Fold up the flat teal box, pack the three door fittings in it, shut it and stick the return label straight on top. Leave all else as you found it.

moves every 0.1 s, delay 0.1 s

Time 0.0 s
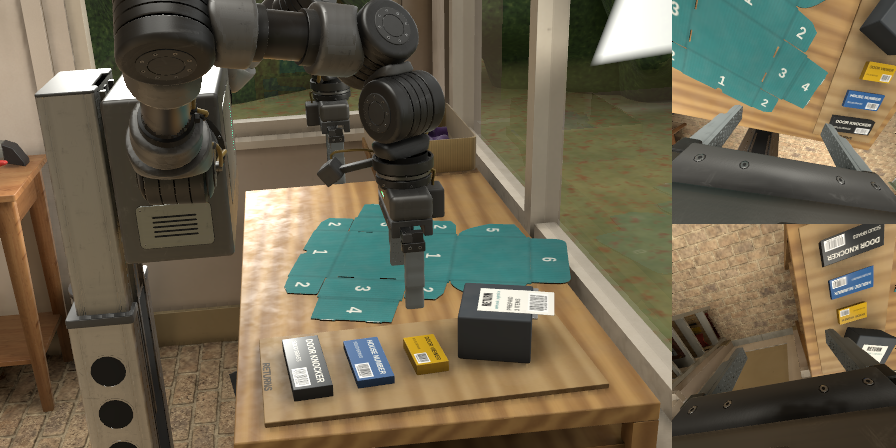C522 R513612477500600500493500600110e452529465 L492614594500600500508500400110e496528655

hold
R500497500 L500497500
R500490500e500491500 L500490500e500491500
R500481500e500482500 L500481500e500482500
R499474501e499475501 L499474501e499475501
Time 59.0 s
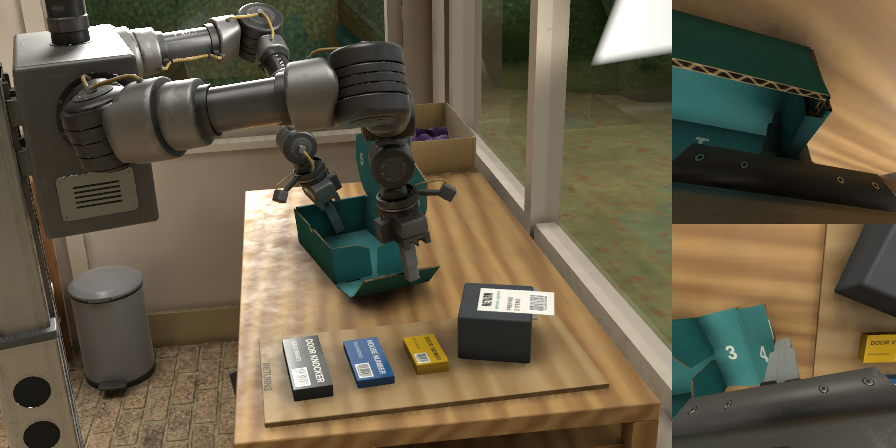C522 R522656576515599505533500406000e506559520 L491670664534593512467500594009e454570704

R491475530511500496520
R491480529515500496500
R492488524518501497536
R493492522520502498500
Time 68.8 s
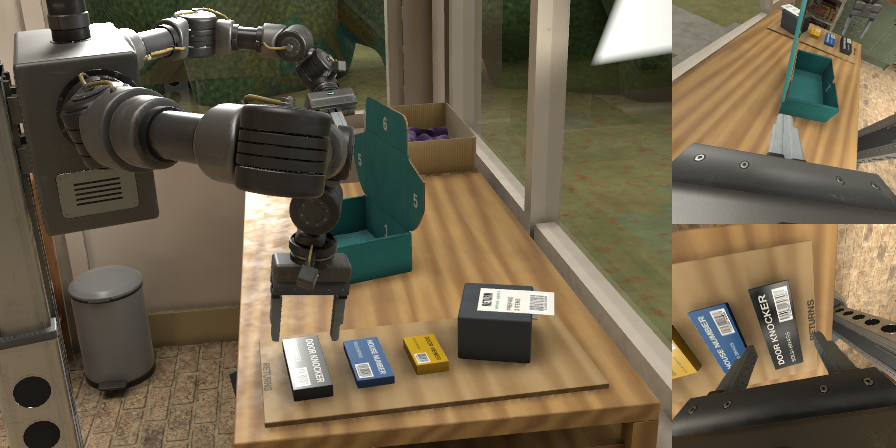C522 R478656525486599502402486484079e480565469 L497629696528557423406500467000e413574744

R499499500 L500500500
R497498500 L499499499
R496498499
hold
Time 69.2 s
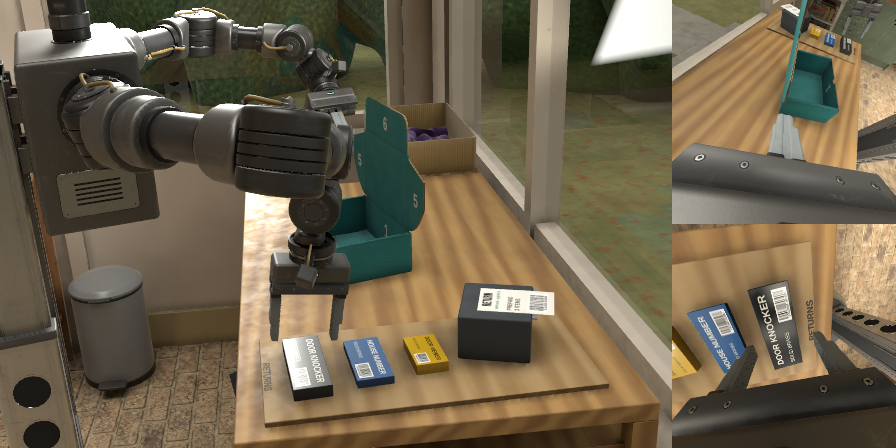C522 R477655525486599502402486484079e479565468 L497629696527557423406500467000e412574744

hold
L500500500
hold
R500502500500500499500e498506498
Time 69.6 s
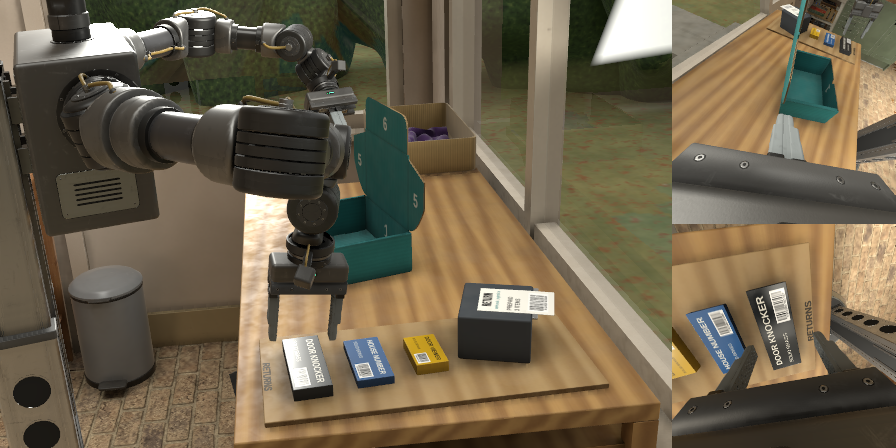C522 R477655525486599502402486484079e479565468 L497629696527557423406500467000e412574744

R501511499500500497500e500508501
R502521499500500495500e502514503
R503524499499500494500e505513503
R501525499499500494500e505512503
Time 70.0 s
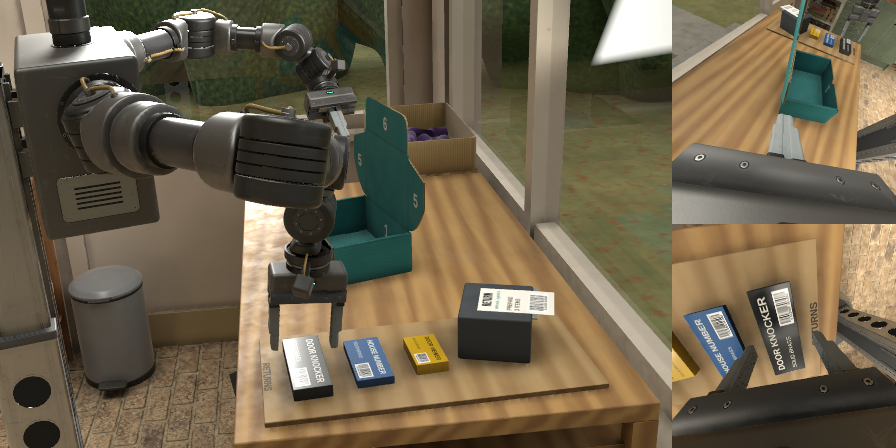C522 R477661525490599502402491484079e479568468 L497629696528557423406500467000e412575744

R501521500499500494500
R500518500499500494500
R500512500
hold
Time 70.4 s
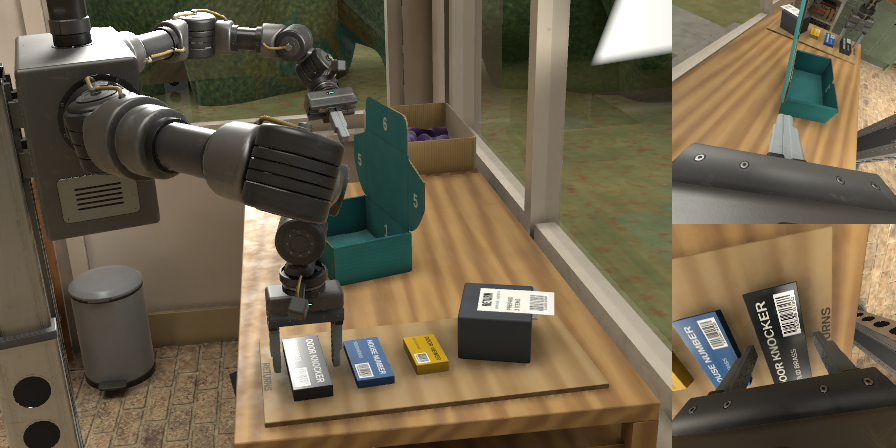C522 R478669525498600500401498484079e482573471 L497629696528557423406500467000e412575744

hold
R500500500500500500475
hold
hold
